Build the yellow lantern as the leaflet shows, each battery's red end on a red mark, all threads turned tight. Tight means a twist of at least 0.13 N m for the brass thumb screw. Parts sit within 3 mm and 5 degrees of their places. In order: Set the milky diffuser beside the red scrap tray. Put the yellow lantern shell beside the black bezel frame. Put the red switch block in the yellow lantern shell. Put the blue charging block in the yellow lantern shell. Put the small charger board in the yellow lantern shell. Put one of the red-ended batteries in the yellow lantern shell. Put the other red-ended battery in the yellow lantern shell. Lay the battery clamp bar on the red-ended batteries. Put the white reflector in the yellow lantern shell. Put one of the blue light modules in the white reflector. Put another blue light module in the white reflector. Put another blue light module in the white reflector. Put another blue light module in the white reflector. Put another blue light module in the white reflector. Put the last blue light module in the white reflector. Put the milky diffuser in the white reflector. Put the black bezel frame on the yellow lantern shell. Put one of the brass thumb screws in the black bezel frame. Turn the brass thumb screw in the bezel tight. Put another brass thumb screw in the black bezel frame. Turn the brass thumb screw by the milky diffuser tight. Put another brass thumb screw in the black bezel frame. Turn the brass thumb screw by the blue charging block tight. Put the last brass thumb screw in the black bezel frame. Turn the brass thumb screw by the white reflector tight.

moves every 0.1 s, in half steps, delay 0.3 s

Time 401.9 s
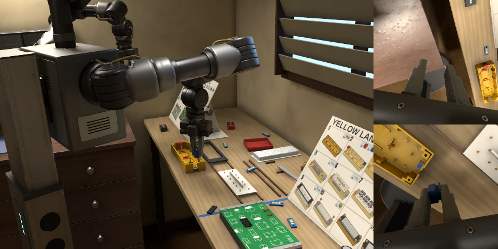C519 R502640574500600500583500445017e536545532 L428585678501600500595499470029e367506678

R490528528500578500500
R494538519500552500500
R497540509500528500500
R498528501
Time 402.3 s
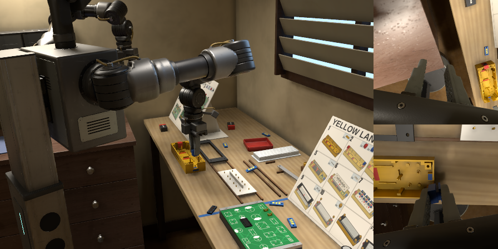C519 R500643580500600500539500408017e534549537 L428585678501600500595499470029e367507678

hold
hold
hold
hold
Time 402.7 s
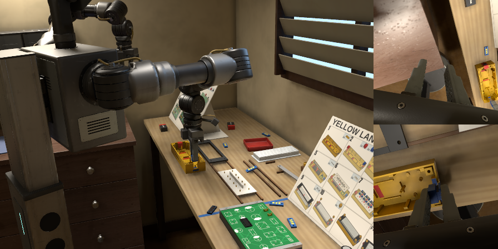C519 R499648582500600500527500404017e533553538 L428585678501600500595499470029e367507678

R502502499
R502504499
R502506499
R502506499
R500506500
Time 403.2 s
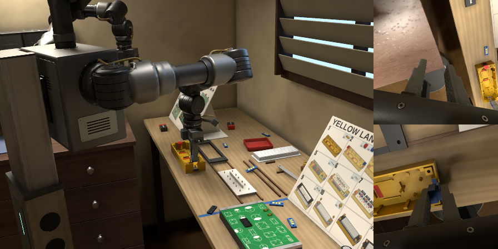C519 R499648582500600500527500404017e533554538 L428585678501600500595499470029e367507678

R500504500
R500502500
hold
R500504500
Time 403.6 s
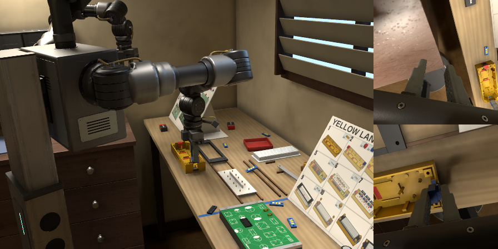C519 R499650582500600500527500404017e533555538 L428585678501600500595499470029e367507678

R500508500
R500512500
R500512500
R500512500
R500512500
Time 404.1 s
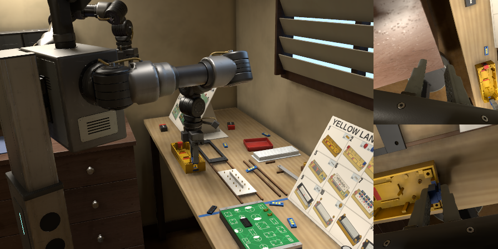C519 R499651582500600500527500404017e533555538 L428585678501600500595499470029e367507678

R500512500
R500512500
R500514500
R500514500
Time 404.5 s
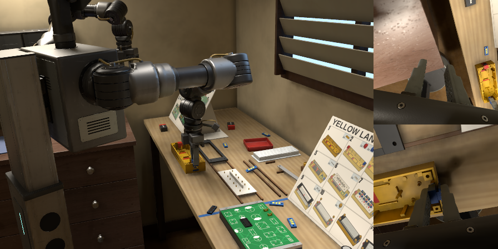C519 R499653582500600500527500404017e533558538 L428585678501600500595499470029e367507678

R500510500
hold
R500500500
hold
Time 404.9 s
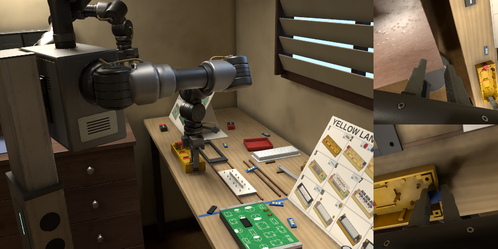C519 R499655582500600500527500404017e533559539 L428585678501600500595499470029e367507678

hold
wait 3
R499500498500500500510
R499500498500500500508
hold
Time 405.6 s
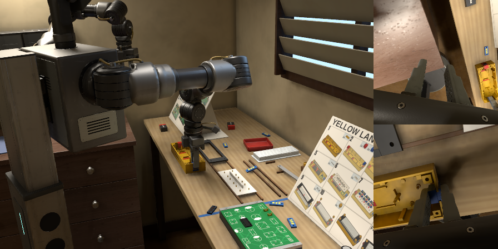C519 R499655582500600500527500404017e533559539 L428585678501600500595499470029e367507678

hold
hold
hold
hold
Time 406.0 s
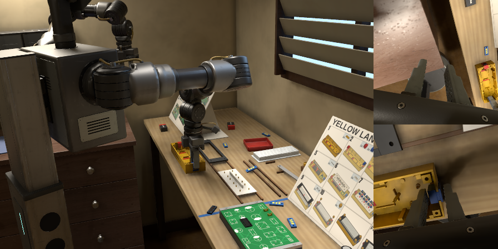C519 R499655582500600500527500404025e533559539 L428585678501600500595499470029e367507678

hold
R500474500 L505500472
R502448496 L511500442
R512422479e511424478 L518498410
R523418453500496500500e517410457 L520498399
R541434418500494500500e529424422 L518498410
R554462391500490500503 L514500435
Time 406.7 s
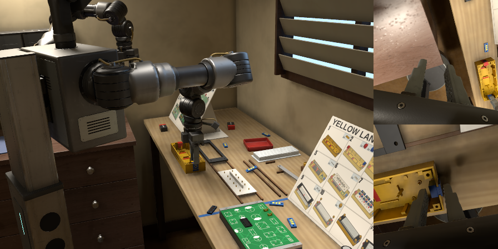C519 R500648581500600500527500404025e534553537 L430585669501600500595499470029e369505677

R563482377498490501500 L508500466
R565490373498490501500
R567490372498490501500
R564490371500490500500e512490344
